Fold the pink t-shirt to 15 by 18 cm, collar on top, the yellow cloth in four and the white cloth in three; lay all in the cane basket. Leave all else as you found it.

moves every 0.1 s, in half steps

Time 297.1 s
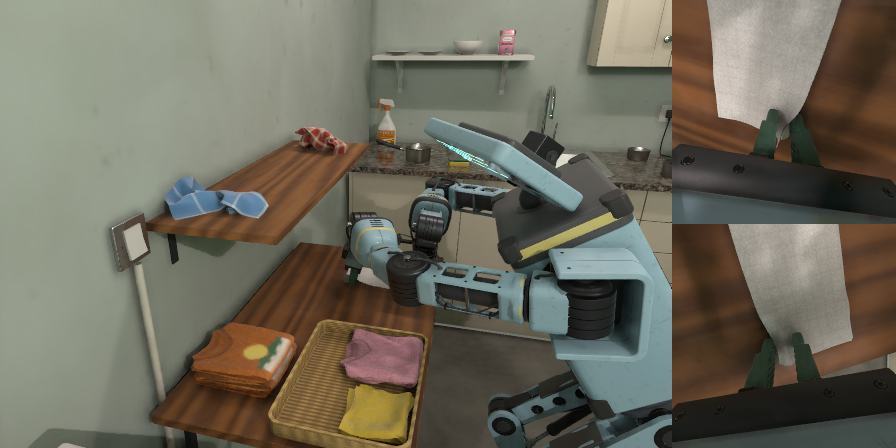C522 R554675553492596526524477594019e581622613 L508674563488595528473524407013e537625474

hold
R499502502502500501497 L499502502500500500497
hold
R499502502500500500497 L499500502500500500497
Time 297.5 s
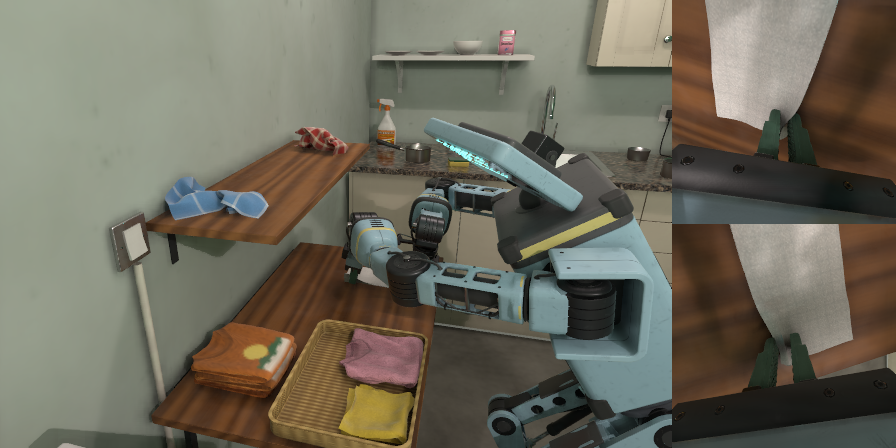C522 R554675553492596526524476594013e580622613 L508675563488595528473524407007e537625474

hold
R499502502500500500497 L500500500500500500497
hold
R500502500500500500497 L498504499
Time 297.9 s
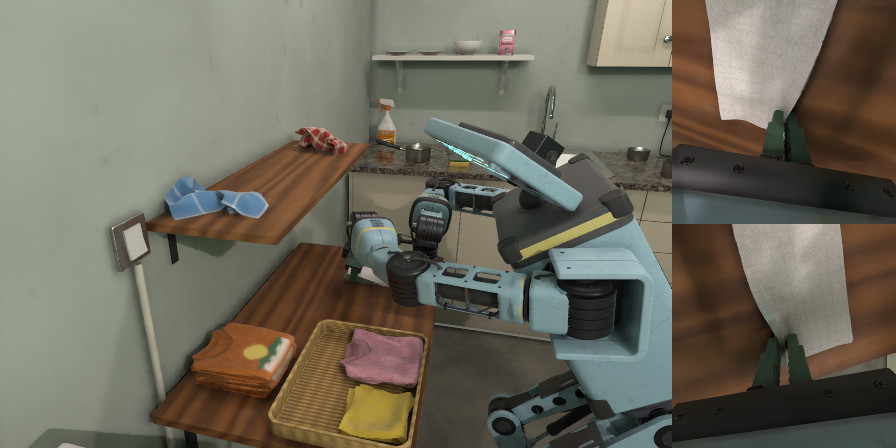C522 R554675553492596526524477594007e581622613 L508674563488595528473524407004e537625474

hold
R500502500501500498497
L498504499500500500507
hold
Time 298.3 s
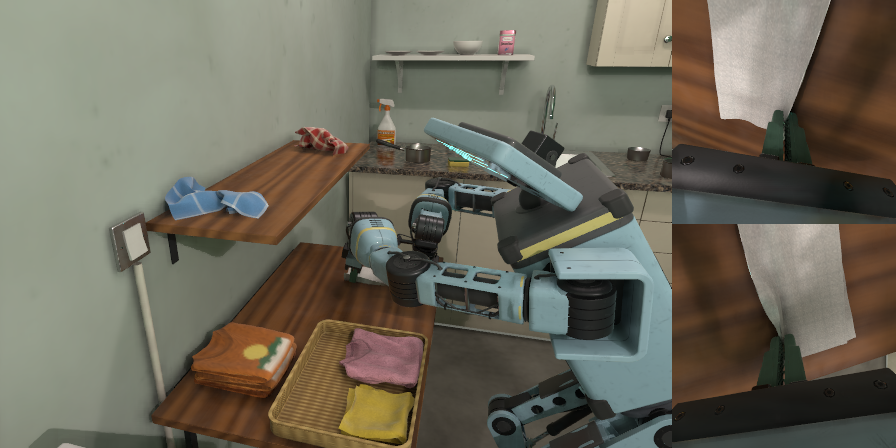C522 R554675553492596526524476594004e580622613 L508674563488595528473524407004e537625474

R499502502500500500500
hold
R500502500500500500507
R499498502 L499500502
R501492504e501482502 L501494502
R502478507501498498500e501464502 L503480505499496502500
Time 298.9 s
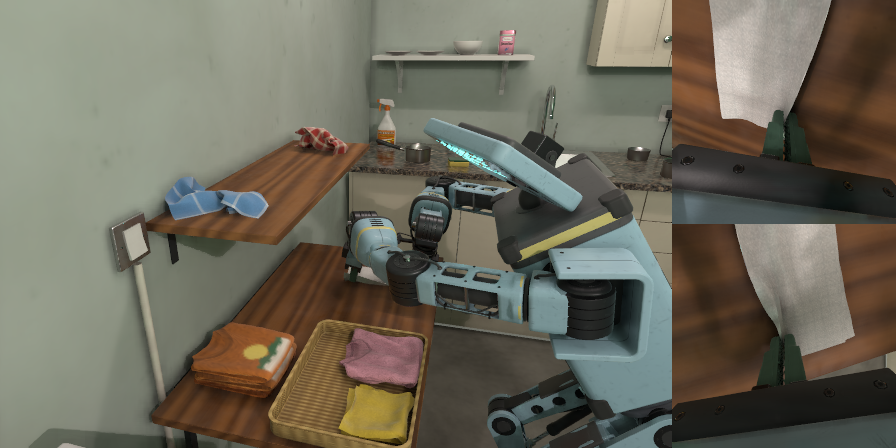C522 R554674554492596526524476594004e581620613 L508673563488595528473524407003e537624474

R502466507e504448507 L504468507499494502500
R503456505501494496500e505438506 L505458504499494502507
R503452503502492494500e504440501 L505454497501490502500
R504448501502490494500 L503450488503488503500
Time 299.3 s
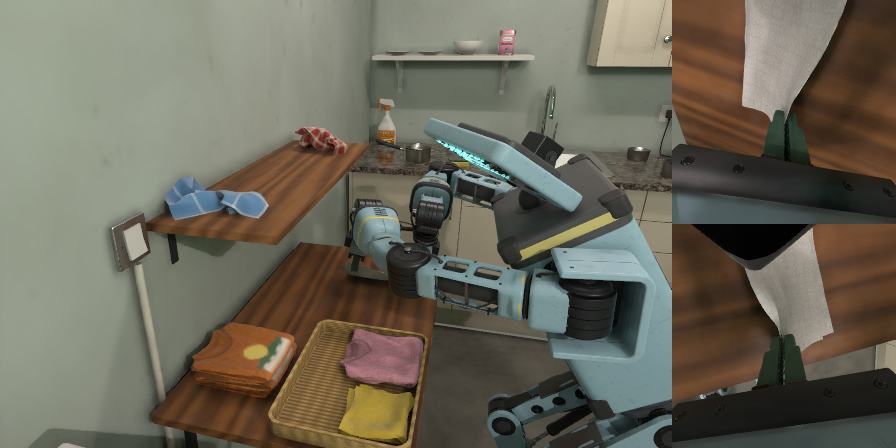C522 R554664555494596527518475595004e581608614 L509664564484595528479524405002e537620474

R507448498504486495500e506448495 L504450480501486502500e489488486
R507450498503484497500e506440493 L501450473501486502500e485474473
R507454496503484497500e509442492 L504454466503484503500
R506460495502484494500e508456494 L503458461504484501500
